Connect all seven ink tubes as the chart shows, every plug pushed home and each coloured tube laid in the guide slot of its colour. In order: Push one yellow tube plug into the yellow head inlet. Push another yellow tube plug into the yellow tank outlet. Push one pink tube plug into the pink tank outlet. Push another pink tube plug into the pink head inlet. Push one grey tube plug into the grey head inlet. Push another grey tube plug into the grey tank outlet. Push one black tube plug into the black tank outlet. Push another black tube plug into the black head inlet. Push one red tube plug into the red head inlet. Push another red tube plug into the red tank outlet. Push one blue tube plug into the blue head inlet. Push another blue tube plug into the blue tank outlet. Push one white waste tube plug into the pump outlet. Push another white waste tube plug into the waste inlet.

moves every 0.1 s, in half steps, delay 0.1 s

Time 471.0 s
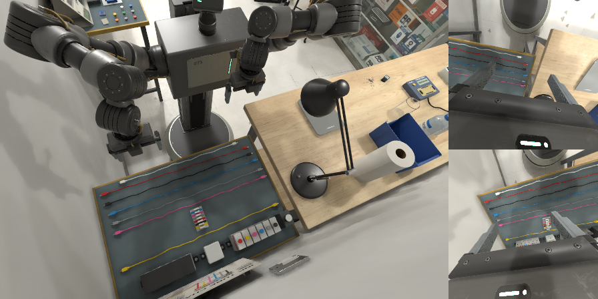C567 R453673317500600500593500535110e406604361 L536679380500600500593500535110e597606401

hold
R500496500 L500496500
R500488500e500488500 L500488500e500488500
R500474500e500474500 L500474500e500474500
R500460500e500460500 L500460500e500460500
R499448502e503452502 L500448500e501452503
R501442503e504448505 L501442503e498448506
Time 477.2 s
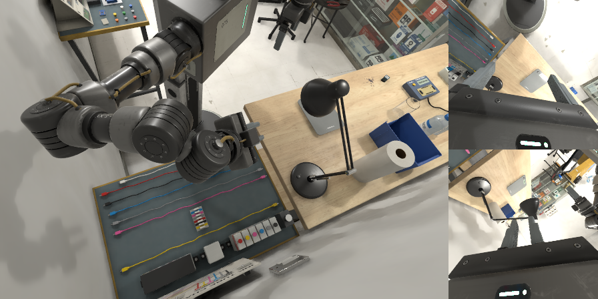C567 R534622315564551557458461582022e431610304 L568638413500600500558500581110e606565465

R465472495517480408500
R461470497520488407500
R457470499520492407500
R454470500520496404500
R450472499517498405500
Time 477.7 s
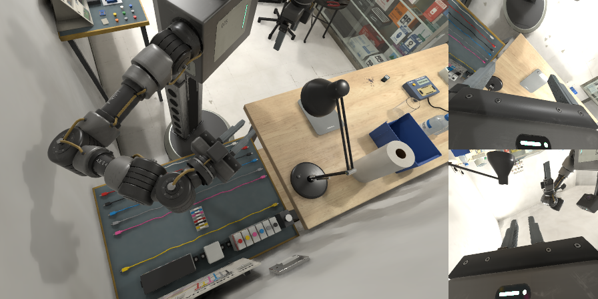C567 R524614314568481571428502570022e422656308 L568638413500600500558500581110e606565464

R446476497517502405500
R445478496516506406500e583664535
R442480496517510405500e602652538
R441482498516514406500e619636543
R442488499520516407500e637622548
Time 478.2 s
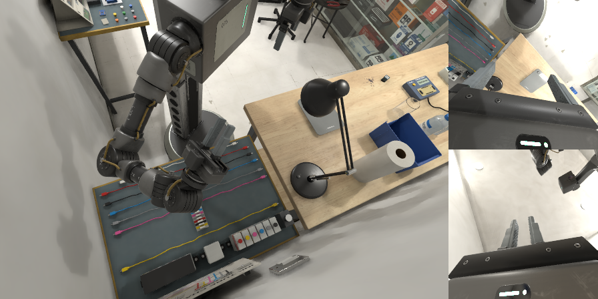C567 R512609313539433564448541575022e436686314 L568638413500600500558500581110e606565464

R442492499522516408500
R439498497523518409500
R436504495527520412500
R431512494531520409500
R430518496531522412500
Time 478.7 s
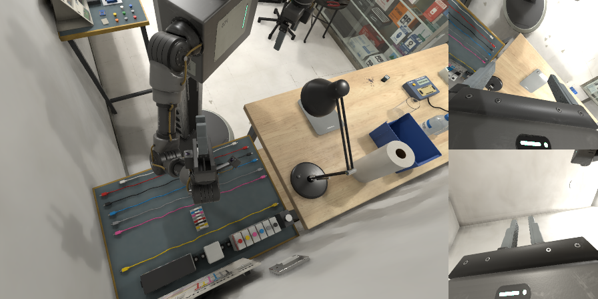C567 R496608312480413545502546589022e479712329 L568638413500600500558500582110e606565464

R430524496531524412500
R431526494531524412500
R434528494532524411500
R438530494534524412500e648426507
R442532496536520413500
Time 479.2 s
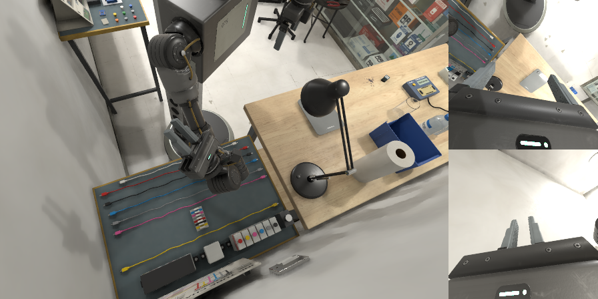C567 R481614311434433535539509592022e510708336 L568638413500600500558500582110e606565464

R442536496534518412500
R447538495536514413500
R453540497538512412500
R461544497539510411500e590346489
R468546497539506411500e577332490
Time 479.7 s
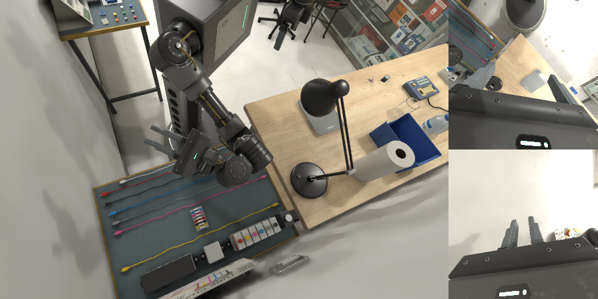C567 R467623310407488534535447577022e543675334 L568638413500600500558500581110e606565464

R482552498538496412500e571324505
R497558501536484413500e560326522
R518566502532472415500e551334542
R534568504529464415500e535340548
R548574504525458418500e523348555
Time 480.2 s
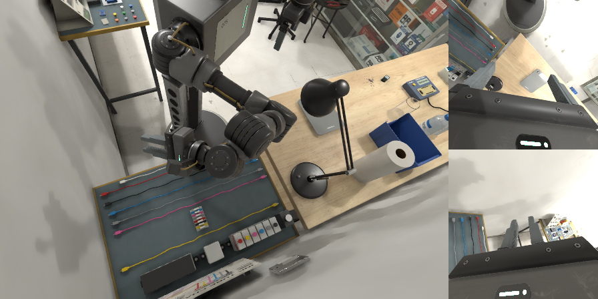C567 R466637309415544529477419555022e557635340 L568638413500600500558500581110e606564464

R561578503522452418500e509364550
R571580505518450420500e499374548
R579582508518446420500e485374543
R589584512514444423500e475376541
R595582517512442426500e464382531
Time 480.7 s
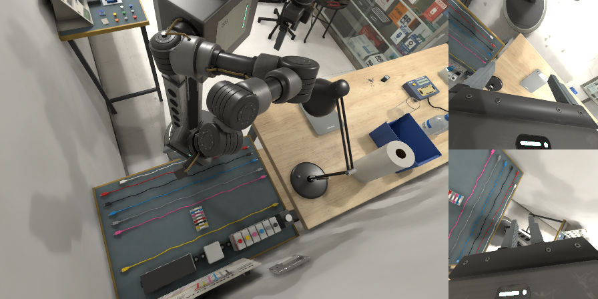C567 R482657311452587513415450518022e556604351 L568638413500600500558500581110e606565464

R605582521511440427500e459394521
R604584528511440435500e455414506
R573596538517442461500e484480491
R535610551526444491500e523550487
R503618563533446513500
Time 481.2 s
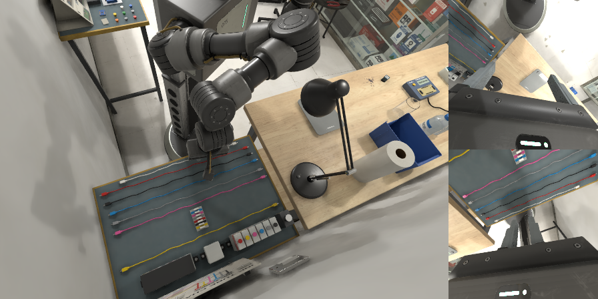C567 R503676317492599511404495473022e549589353 L568638413500600500558500581110e606565464

R494618573534444518500
R492610582533442513500
R496600591533442505500e536590529
R496580587532448500500e522552527
R493566578529454500500e515528525
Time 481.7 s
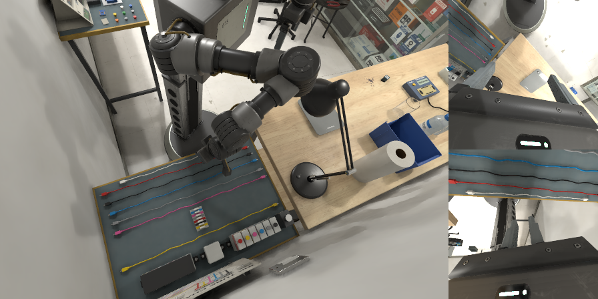C567 R503706337472591530431503427022e562616356 L568638413500600500558500582110e606565464

R490546556521464502500e508522520
R492532540515474503500
R495516521509486501500
R499506509
R499500502
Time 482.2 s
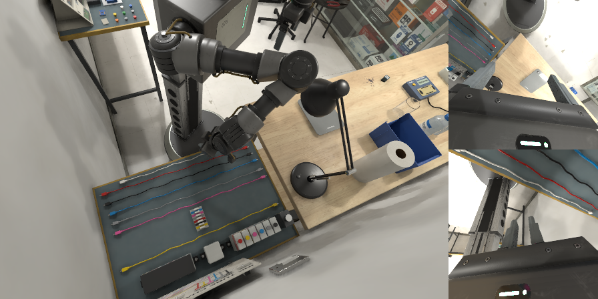C567 R501715348463586536450514414022e564621360 L568638413500600500558500581110e606565464

hold
hold
Re498490496
Re490472486
Re484456477
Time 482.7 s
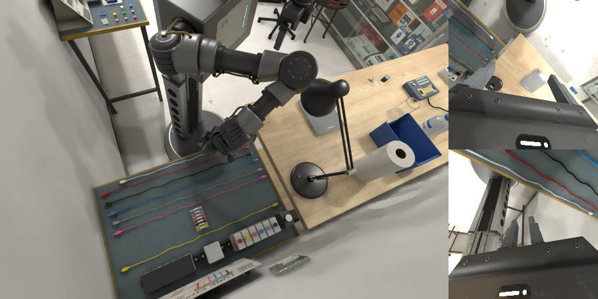C567 R501715348463586536450514414022e563619359 L568638413500600500558500581110e606565464

Re480452472
hold
hold
hold
hold
